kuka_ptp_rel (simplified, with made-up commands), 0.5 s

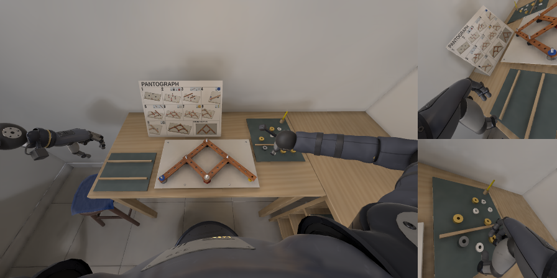R joints 65 70 -99 114 30 -77 116, 454 -406 44, 1 0 -100, 59 -80 0, 20, tips 17 23 106, 17 72 107, 6 43 74, -10 41 66, -21 39 59. L joints 97 81 -114 95 115 -42 -43, 502 412 151, 0 0 -100, -74 68 0, 41, tips 15 -19 124, 24 -75 125, 6 -75 125, -10 -40 65, -21 -39 59. Torso joints 737. Base. Head -9 53. Camera 124 -11 640, 60 -9 -80, -15 -99 0

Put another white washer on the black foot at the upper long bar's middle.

R: PTP_REL {A1 -3.55, A2 -3.16, A3 -0.72, A4 -4.64, A5 -2.41, A6 2.04, A7 2.35}
L: PTP_REL {A1 0.03, A2 0.09, A3 0.00, A4 0.10, A5 -0.05, A6 -0.01, A7 0.03}
L: GRIP(41.4)
